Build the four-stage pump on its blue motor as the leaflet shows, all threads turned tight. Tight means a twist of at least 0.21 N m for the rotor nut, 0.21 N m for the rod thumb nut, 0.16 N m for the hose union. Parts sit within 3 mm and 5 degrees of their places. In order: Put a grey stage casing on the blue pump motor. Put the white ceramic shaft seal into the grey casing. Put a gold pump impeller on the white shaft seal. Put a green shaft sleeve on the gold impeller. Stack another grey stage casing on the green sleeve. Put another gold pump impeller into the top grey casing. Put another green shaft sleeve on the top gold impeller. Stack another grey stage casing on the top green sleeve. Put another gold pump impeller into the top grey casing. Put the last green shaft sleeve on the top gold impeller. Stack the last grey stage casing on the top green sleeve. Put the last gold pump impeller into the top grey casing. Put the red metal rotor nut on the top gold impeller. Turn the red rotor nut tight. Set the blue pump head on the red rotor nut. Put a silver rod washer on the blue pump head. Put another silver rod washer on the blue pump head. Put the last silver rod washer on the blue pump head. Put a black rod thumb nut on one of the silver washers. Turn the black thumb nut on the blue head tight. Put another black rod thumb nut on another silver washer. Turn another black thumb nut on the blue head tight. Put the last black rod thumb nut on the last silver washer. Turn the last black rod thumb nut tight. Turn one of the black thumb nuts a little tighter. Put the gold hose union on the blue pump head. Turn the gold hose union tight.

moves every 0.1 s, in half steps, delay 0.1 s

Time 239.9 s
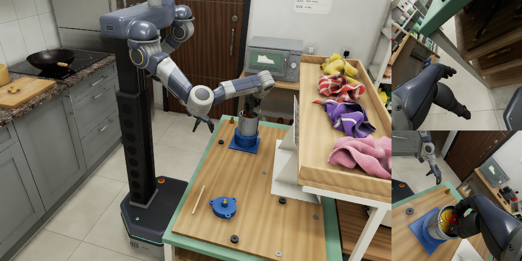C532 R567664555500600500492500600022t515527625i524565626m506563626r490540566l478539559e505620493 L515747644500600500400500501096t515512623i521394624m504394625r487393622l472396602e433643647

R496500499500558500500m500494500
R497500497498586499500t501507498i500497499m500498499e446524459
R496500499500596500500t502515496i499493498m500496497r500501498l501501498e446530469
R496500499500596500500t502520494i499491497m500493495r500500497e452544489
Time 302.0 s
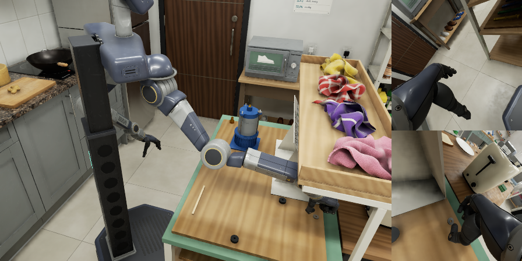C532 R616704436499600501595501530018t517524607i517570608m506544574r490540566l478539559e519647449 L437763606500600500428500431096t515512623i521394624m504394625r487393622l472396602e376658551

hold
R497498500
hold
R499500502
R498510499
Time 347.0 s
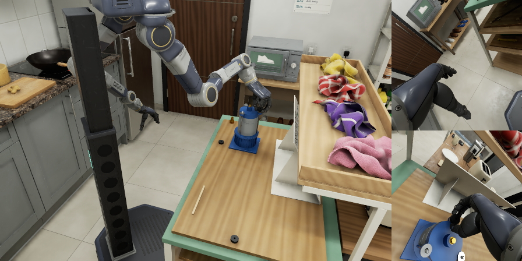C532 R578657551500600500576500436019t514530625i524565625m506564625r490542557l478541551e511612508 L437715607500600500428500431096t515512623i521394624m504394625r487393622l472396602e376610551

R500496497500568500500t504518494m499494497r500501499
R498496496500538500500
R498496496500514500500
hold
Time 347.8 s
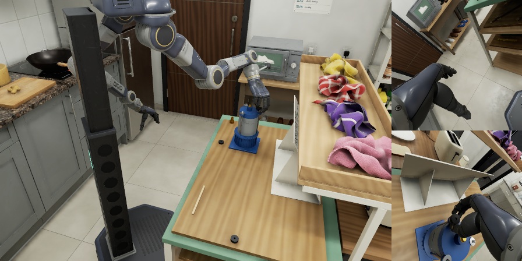C532 R578657551500600500555500416019t516530625i524566626m505563625r490543556l478542551e512610512 L437715607500600500428500431096t515512623i521394624m504394625r487393622l472396602e376610551

R500496497500402500500t499498500i501502500m500503500
R500496497502392501500t499498499i501503499m500504499
R497498497502390501500m500503500
R497498497500390500500i500501500m500501500
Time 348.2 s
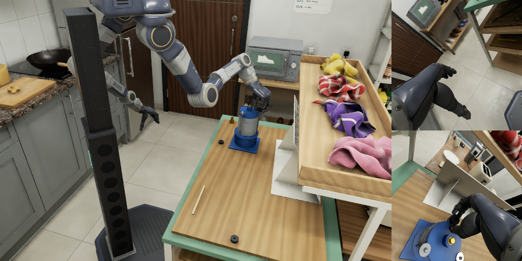C532 R578656551499600500596501474026t515526625i525567625m505567624r490543556l478542551e505620493 L437715606500600500428500431096t515512623i521394624m504394625r487393622l472396602e376610551

R497498500500392500500t499499500r500499501l500499501
R499498502501396498500t500499500m501500500r500497503e499504445
R500500500503398500500i499500500r500498506l500499504
R498500499503400500500r500499504l501499504
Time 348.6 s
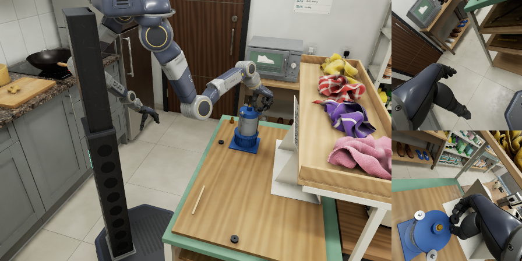C532 R578656551500600499586501551027t515526624i524568625m506567625r490540558l478541552e504622482 L437715606500600500428500431096t515512623i521394624m504394625r487393622l472396602e376610551

R498498499503402500500m500501500r500500503l501499506
R498498499502400501500r500500502
R498498499502394501500r500500505l500499504
R498496499502404501500t500504500i500496500m500496500
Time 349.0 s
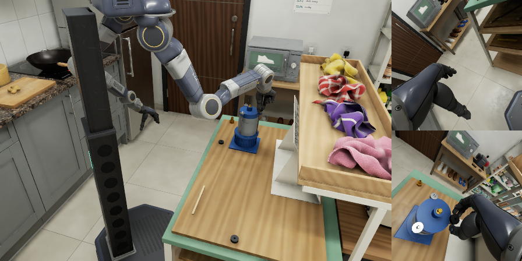C532 R578657551500600499527501596028t515525624i524568625m506568625r490540563l479539558e515614479 L437715606500600500428500431096t515512623i521394624m504394625r487393622l472396602e376610551

R499496502502426501500
R497496500502470501500t500504500i500501500
R496498499502520501500t500501500i500502500m500502500
R494498498500562500500t500506498i500496499m500498499r500500499l501500499e457540470
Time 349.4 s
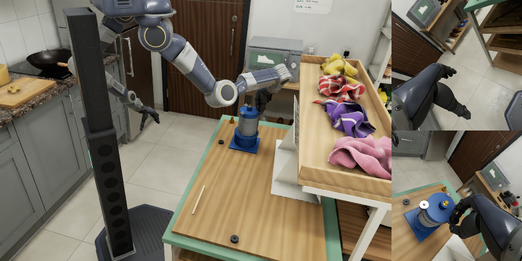C532 R578656551500600500489500599023t515528624i524567625m506565625r490540566l478539560e521609481 L437715607500600500428500431096t515512623i521394624m504394625r487393622l472396602e376610551

R495498496500590500500t501512496i499492498m500495498r500500497l501501498
R497498500501602498500t502514496i499491498m500493498l501500497
R499498502501602498500t503514496i499491498m500492497r500500497l501500497
R499498502500600500500r500500497l500500497
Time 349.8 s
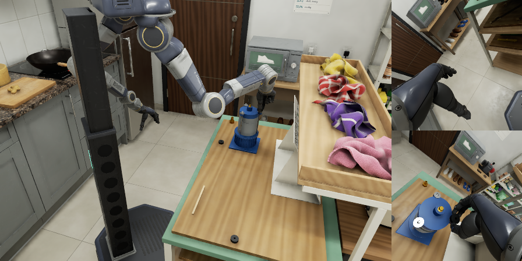C532 R578656551499600500553500585020t514531623i524566625m506565625r490540563l479539557e507620478 L437715606500600500428500431096t515512623i521394624m504394625r487393622l472396602e376610551

R500496503498598499500m500492497r500500497e455526549
R499498502498598499500r500500497l500500498
R498498499498602499500t503515496r500500497l500501498
R498498499498604499500
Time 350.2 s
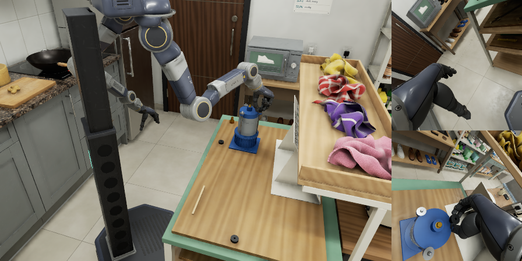C532 R578657551499600501596501527019t514530624i524565625m507564624r491540560l479539554e501623488 L437715606500600500428500431096t515512623i521394624m504394625r487393622l472396602e376611551

R500498500498606499500
R501498498498608499500t503515496r499501498l500501498
R501498498500608500500t503514496i498494498m499495498
R500498497500604500500t504516495i498493498m499494498
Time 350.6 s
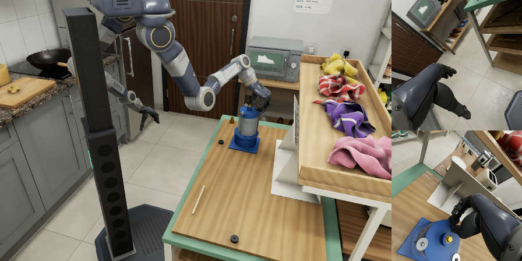C532 R578657551500600500586500449019t514530624i524564625m507564624r490541557l479541552e508616505 L437715607500600500428500430096t515512623i521394624m504394625r487393622l472396602e376611551

R500498497499586502500r500502499l500501499
R500498497499556502500t503511497i499495499m500496499r500501499
R498498496500506500500t500503500i500498500m500499500r500500501
R498498496500458500500t500499500i500501500m500501500r500499501l500499501
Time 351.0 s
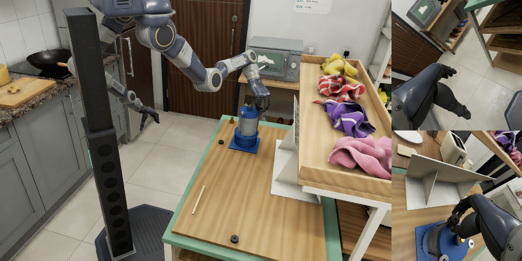C532 R578656551500600500549500413020t515530624i524565625m506564625r490542556l478542551e512608515 L437715607500600500428500431096t515512623i521394624m504394625r487393622l472396602e376610551

R499498494500422500500t499498500i500502500m500502500
R500500497500400500500t499498500m500503500
R498500499502394501500
R498500499502392501500m500500499
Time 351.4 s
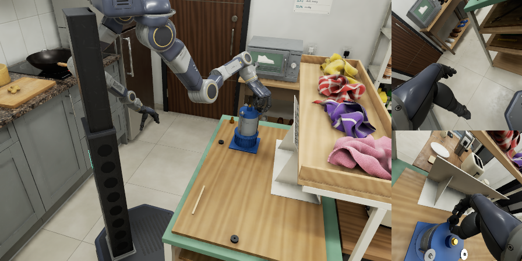C532 R578656551500600500590500457026t515526624i524567626m506566625r490541557l478541552e505619499 L437715606500600500428500431096t515512623i521394624m504394625r487393622l472396602e376610551

R498500499500394500500
R498500499501396498500t500499500m500501500r500500502l501500502e480516442
R498498499503398500500e500504446
R498498499503400500500
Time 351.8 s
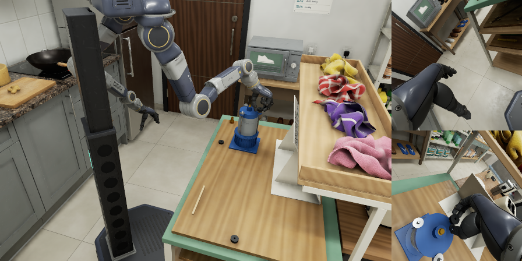C532 R578656551499600499594501535026t514526624i524567626m506567624r490541558l478541553e501623486 L437715606500600500428500431096t515512623i521394624m504394625r487393622l472396602e376610551

R498500499500400500500t501500500i500501500r500500502l500500502
R498500499500400500500t501500500
R498500499502396501500r500500502
R498498499502394501500t500502500i500498500m501500501r500499506l501498505
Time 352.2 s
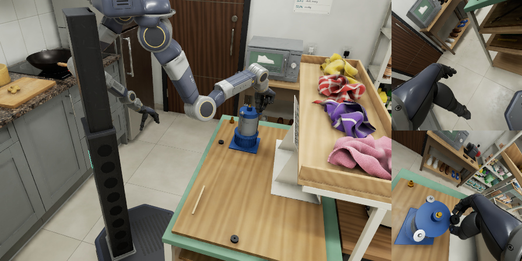C532 R578657551500600499544501590028t515526624i524568626m506568625r490541561l478541555e510618481 L437715606500600500428500431096t515512623i521394624m504394625r487393622l472396602e376611551

R501496498503408503500t500505500i500494500m501496501
R500496500503428503500t500505500
R497496500502472501500t500505500i500499500m500498500l500500501
R496498499500524500500t500504499i500497499m500498499
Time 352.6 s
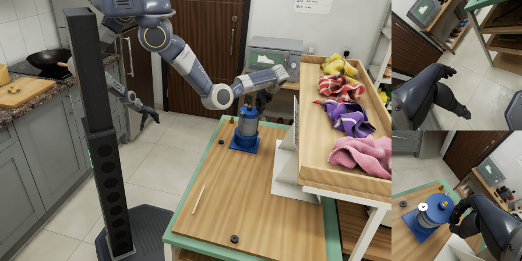C532 R578656551500600500485500599022t515528625i524565626m507565626r490540566l479539560e521609484 L437715607500600500428500430096t515512623i521394624m504394625r487393622l472396602e376610551

R497498497498566499500t500511497i499494498m499495498r500501498l500501498
R497498497500594500500t502517494i499491497m499492496r500500497l501500497
R497498497500604500500i498490497m499491496r500500497l501500497
R497498500500604500500t504516495i498489497m500490497r500500497l501501497
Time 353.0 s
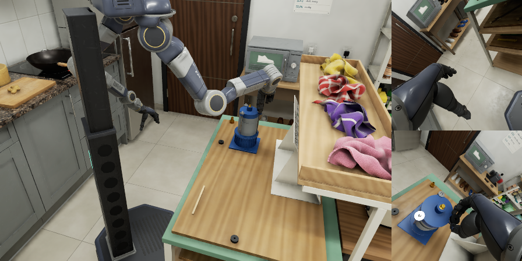C532 R578657551499600500538500593019t514531624i524565626m506565625r490540564l479539558e508620481 L437715606500600500428500431096t515512623i521394624m504394625r487393622l472396602e376610551

R499496502500604500500r500500497l501500497e442530533
R499496502500606500500m500491497r500500497l500500498e445524561
R498498499498608499500i498490497r500500497l500500498e460512571
R498498499498606499500
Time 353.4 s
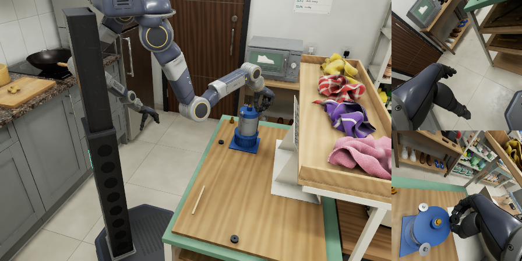C532 R578657551499600501592501538019t515530624i524564626m506564625r490540560l479539554e497625492 L437715606500600500428500430096t515512623i521394624m504394625r487393622l472396602e376611551

R498498499497606500500t502517495r500501497l500501498
R498498499497608500500
R498498499498608499500
R500498497500608500500r499501499l500501499
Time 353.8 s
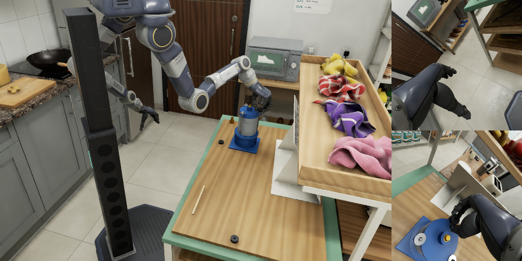C532 R578657551499600500591501459019t515530624i524564626m506564625r490541558l479540552e502619506 L437715607500600500428500431096t515512623i521394624m504394625r487393622l472396602e376610551

R500498497500596500500
R498498499498576499500
R497496497t501509498i499495499m500496499
R498496496500486500500t501500500i500499500m500499500r501500500l500499500
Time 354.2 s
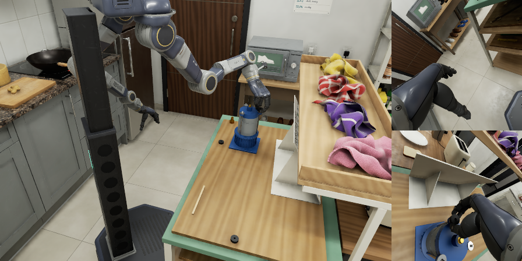C532 R578657551500600499549499413019t514530624i524564625m506564625r490541557l478541552e509608519 L437715607500600500428500431096t515512623i521394624m504394625r487393622l472396602e376610551

R498498496502442501500t500498500i500501500m500501500
R498498496502410501500t500498500i500503500m500503500
R498500499500396500500t500498500i500504500m500504500
R498500499501392498500
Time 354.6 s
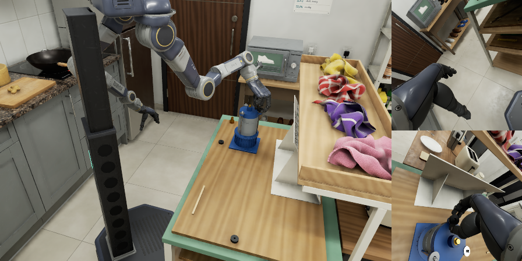C532 R578656551499600500584501446025t515526625i524566626m506566626r491541557l478540552e502619506 L437715606500600500428500431096t515512623i521394624m504394625r487393622l472396602e376610551

R498500499501392498500
R498500499500394500500r500498503l501499502
R498500499500398500500r499499506l501499505e493510448
R498498499503400500500
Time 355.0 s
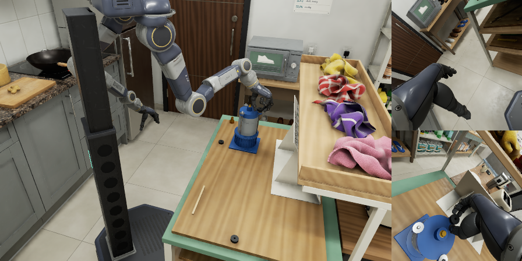C532 R578657551499600499597501524028t515526625i524568626m506568626r491540559l479540553e496625492 L437715606500600500428500431096t515512623i521394624m504394625r487393622l472396602e376610551

R500498497502400501500r500499503
R500500497502400501500r500500502l500500502
R498500499502398501500r500500502
R498500499502394501500r500500502l500500502
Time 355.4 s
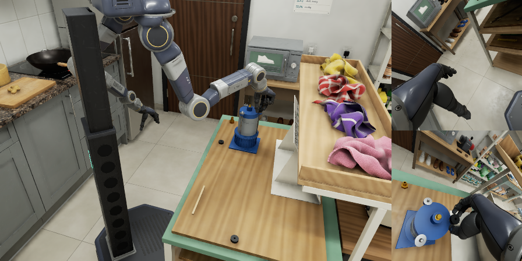C532 R578657551500600499555501584028t515525625i524568626m506568626r490540563l479539557e504621488 L437715606500600500428500431096t515512623i521394624m504394625r487393622l472396602e376610551

R500498500502396501500r500500502l500500502
R498496499502414501500
R498496499503438500500
R497496497502468501500
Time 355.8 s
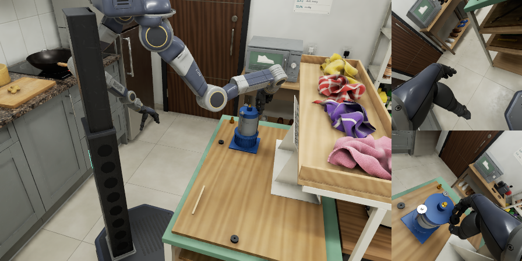C532 R578657551500600500488500599028t515525625i524568626m506568626r490540566l478539559e519611490 L437715606500600500428500431096t515512623i521394624m504394625r487393622l472396602e376610551

hold
R496498499
hold
hold
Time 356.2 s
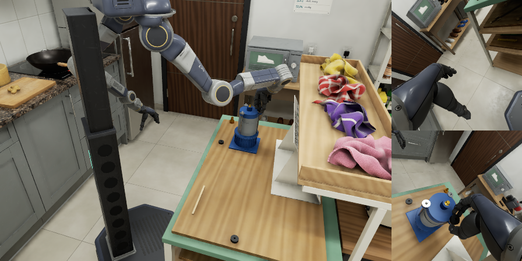C532 R578656551499600500479500598028t515525625i524568626m506568626r490540566l478539559e520610490 L437715606500600500428500431096t515512623i521394624m504394625r487393622l472396602e376610551

R500500500
Rt500506500i499493500m500494500
hold
R497498500501506498500t500506500i500493500m500494500
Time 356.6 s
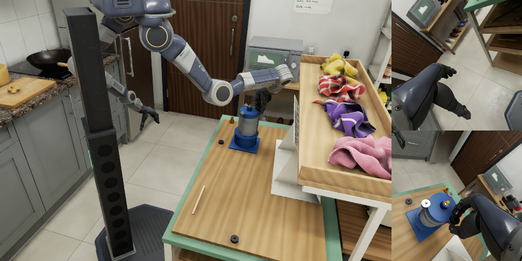C532 R578657551499600500480500598022t515528625i524565626m506565626r490540566l478539559e520609490 L437715606500600500428500431096t515512623i521394624m504394625r487393622l472396602e376610551

R497498500501528498500t500504499i500497499m500498499
R498500499498554499500t501512497i499495498m500496498r500501498l501500499
R498500499498580499500t502518494i498493497m500493496r500500497l501500497
R498500499500598500500t502519494i498491497m500491496
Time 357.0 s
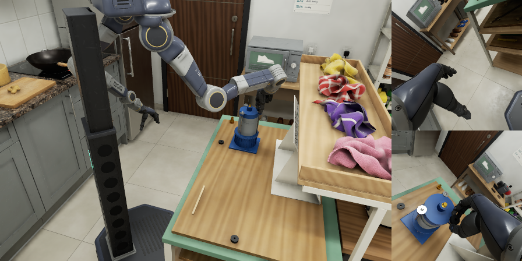C532 R578657551500600499518501598020t515529625i524563626m506564626r490540564l479539558e511617488 L437715606500600500428500431096t515512623i521394624m504394625r487393622l472396602e376610551

R498498499500604500500t502519494i499490497m500490496r500500497l501500497
R500498500500604500500r500500497
R500498500501606498500l500500498e442522540
R500498500501606498500t503518494r500500497l500500498e446514567
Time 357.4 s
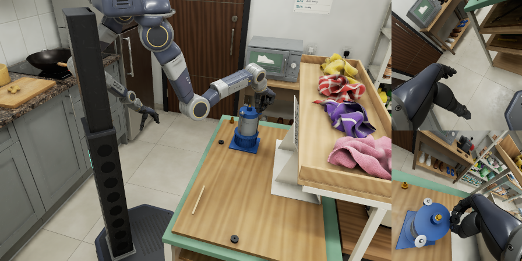C532 R578657551500600500582500557019t515529624i525562625m507564625r490540561l479539555e496625491 L437715606500600500428500430096t515512623i521394624m504394625r487393622l472396602e376610551

R498498499500606500500
R498498499499606502500r500501497l500501498
R498498499497606500500
R498498499498608499500
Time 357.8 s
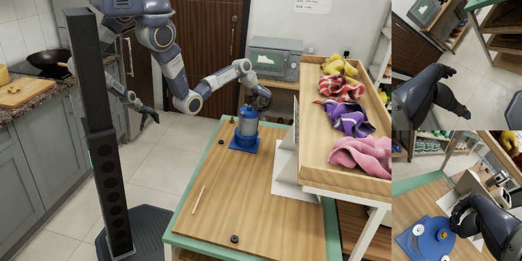C532 R578657551499600501600501491019t515529624i525562625m507564625r491540558l479540553e493624501 L437715607500600500428500431096t515512623i521394624m504394625r487393622l472396602e376611551

R500498497500610500500r499501499l500501499
R500498497500606500500
R498498499499588502500
R497498497500564500500t503515496i498493498m499493497r500501499l500501499
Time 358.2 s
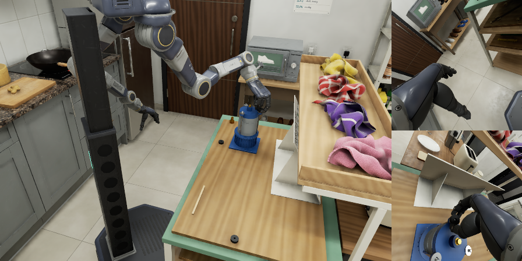C532 R578657551500600500558500418019t515529624i525562625m507564625r490541557l478541552e504610520 L437715607500600500428500431096t515512623i521394624m504394625r487393622l472396602e376610551

R497496497500516500500t501506499i499497499m500497499l500500499
R497498497500466500500t500499500i500501500m500501500r500499500l500499500
R497498497500428500500t500498500i500502500m500502500r500499501l500499501
R498498499500404500500t500497500i500503500m500503500
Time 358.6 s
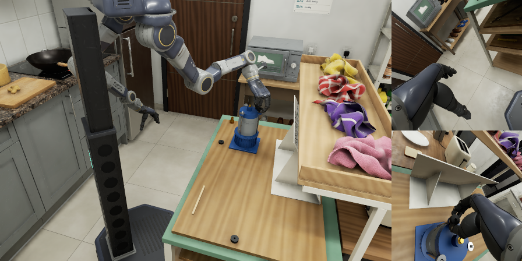C532 R578657551500600500570500429023t515527625i525564626m506565626r490541557l478541552e501614516 L437715607500600500428500431096t515512623i521394624m504394625r487393622l472396602e376610551

R500500497500394500500t499497500i500503500m500503500
R498500499500392500500
R498500499500394500500t500499500i500502500r500500501l501500501
R500498497501396498500r500500502l501499504
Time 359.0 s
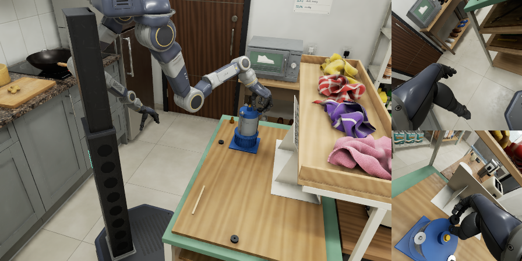C532 R578657551499600499600501501028t515524625i525567626m506568626r490541557l478541552e493624501 L437715606500600500428500431096t515512623i521394624m504394625r487393622l472396602e376610551

R500498497503398500500t500501500i499501500r500499506e505508450
R498500499502400501500l500499502
R500500497500400500500l500500502
R500500497500398500500r500500502
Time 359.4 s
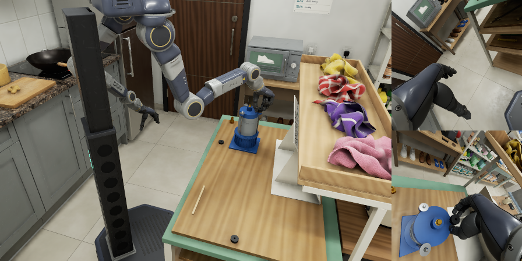C532 R578657551500600499571500570028t515525625i524568626m506568626r490540563l478540556e497624493 L437715606500600500428500431096t515512623i521394624m504394625r487393622l472396602e376610551

R498500499502396501500r500500502
R498498499502394501500r500500502l500500502
R500498497502404501500t500506500i500494500m500494500r500500502l501499503
R498498499502422501500
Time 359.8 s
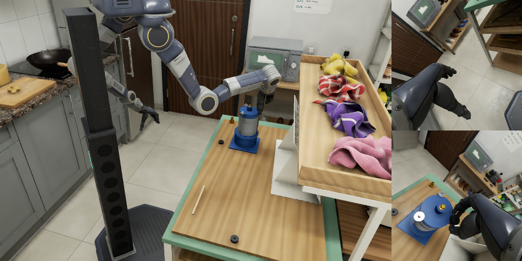C532 R578657551500600500503500600026t515526625i524567626m506567626r490540565l478539559e512616493 L437715606500600500428500431096t515512623i521394624m504394625r487393622l472396602e376610551

R498496499502464501500t500503500i500493500m500494500
R496496499500514500500t500503499i500497499m500499499
R496498499500558500500t500510497i499495498m500497498r500501499l500500499
R497498497500590500500t502517495i499493497m500494497r500500497l500500497
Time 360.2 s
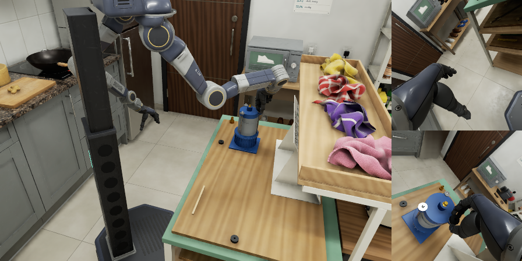C532 R578657551500600500506500600021t514527625i524564626m506564625r490540566l479539560e511616493 L437715607500600500428500431096t515512623i521394624m504394625r487393622l472396602e376610551

R497498497500604500500t503520494i498491497m499491497l501500497
R497498500500604500500r500500497
R497496503500604500500t504517495i498490497m499491496r500500497l501501497e438524522
R499496502500606500500r500500497e442514549
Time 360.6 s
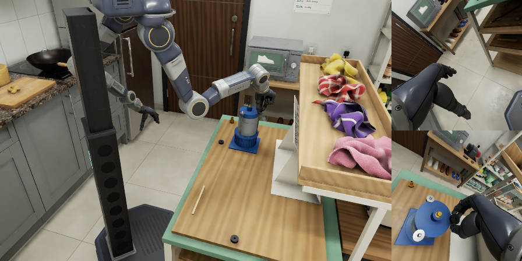C532 R578657551499600500575501567019t514529624i524564626m506563625r490540562l479539556e496625494 L437715606500600500428500431096t515512623i521394624m504394625r487393622l472396602e376610551

R499496502498608499500r500500497l500500498e454504563
R497496500498606499500m500493497r500500497l500500498
R497498500498604499500
R499498502498606499500
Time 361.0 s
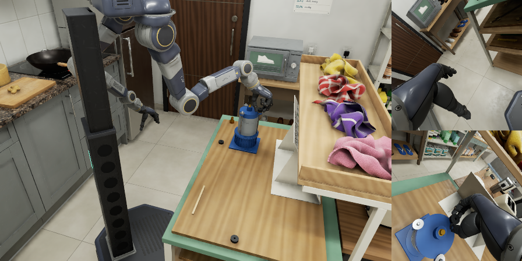C532 R578657551499600501600501493019t514529624i524564626m506563625r490540559l479540553e490624506 L437715607500600500428500431096t515512623i521394624m504394625r487393622l472396602e376611551

R500496500498610499500r500501498l500501498
R500496500497610500500
R500496500497600500500
R500496500498582499500r499501499l500501499
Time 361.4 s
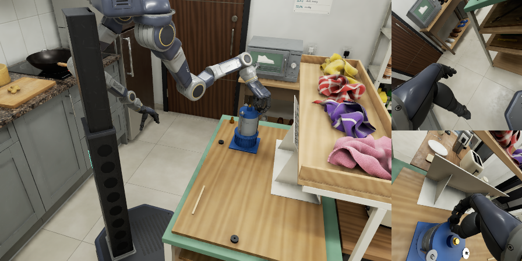C532 R578657551500600500565500424019t514529624i524564625m506563625r491541557l479541551e499612521 L437715607500600500428500431096t515512623i521394624m504394625r487393622l472396602e376611551

R498496499500548500500t503511497i499494498m500496498r500501500l500501500
R500496497500496500500t501502500i500499500m500499500r500500501l500500501
R500496497500450500500t500499500i500501500m500501500r500499501l500499501
R498496499500416500500t500498500i500503500m500503500
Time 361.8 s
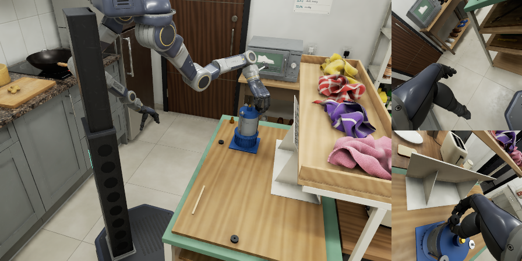C532 R578657551500600500562500422022t515527625i524564626m506563625r490541558l478541552e500612522 L437715607500600500428500431096t515512623i521394624m504394625r487393622l472396602e376610551

R498498499499398502500t500497500i500504500m500504500
R498500499500392500500
R498500499500392500500
R498498499500394500500t500500499m500501500r500500503l501500502
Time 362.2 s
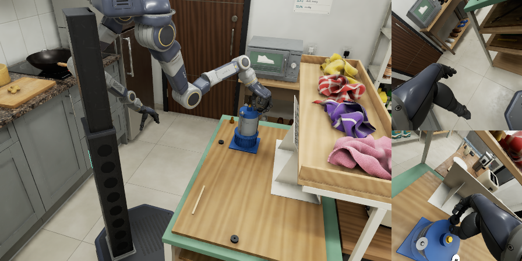C532 R578657551499600500599501490028t514525625i524568626m506567625r490540558l478540552e491623507 L437715606500600500428500431096t515512623i521394624m504394625r487393622l472396602e376610551

R498498499501396498500l501498503
R500498497501394498500t500501500r500499504l501499505e524506442
R500498497500394500500r500501504e550494438
R501500496502396501500r500501504l500500502
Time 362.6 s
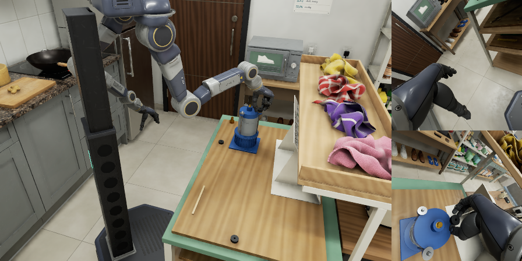C532 R578657551500600499577500564028t514525624i524568626m506568625r490540562l479539557e495625495 L437715607500600500428500431096t515512623i521394624m504394625r487393622l472396602e376610551

R500500497502396501500r500501503l500500502
R498500499502394501500
R498498499502396501500r500500501l500500502
R498496499502414501500
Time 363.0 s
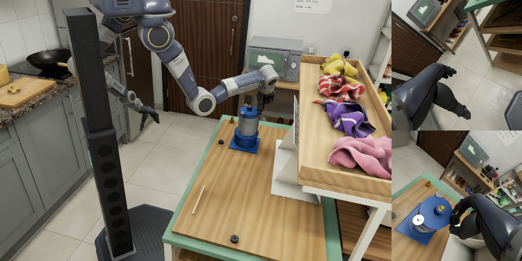C532 R578657551500600500509500600028t514525625i524568626m506568625r490541565l479539559e510617493 L437715606500600500428500431096t515512623i521394624m504394625r487393622l472396602e376610551

R498496496500438500500
R498498496500468500500r500500501
R497498497
hold
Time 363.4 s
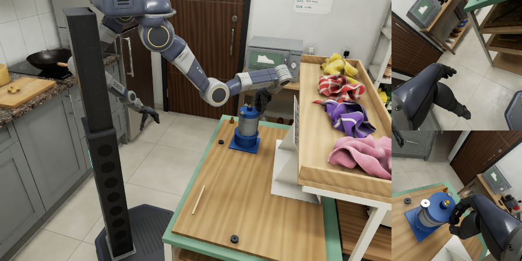C532 R578657551500600500480500598028t514525625i524568626m506568625r490541566l479539559e517611495 L437715607500600500428500431096t515512623i521394624m504394625r487393622l472396602e376610551

R498498499499500502500
hold
R498498499500500500500
hold
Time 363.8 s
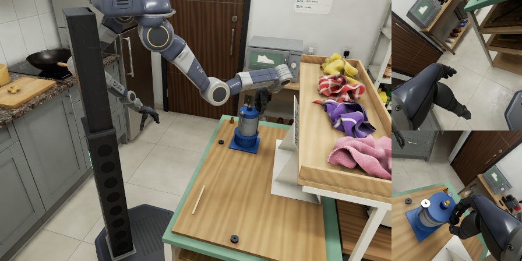C532 R578657551500600500480500598028t514525625i524568626m506568625r490541566l479539560e518611495 L437715606500600500428500431096t515512623i521394624m504394625r487393622l472396602e376610551

hold
hold
R497500500t501505500i500495500m501496500
Rt501506500i500494500
R497498500500504500500i500494500m500495500
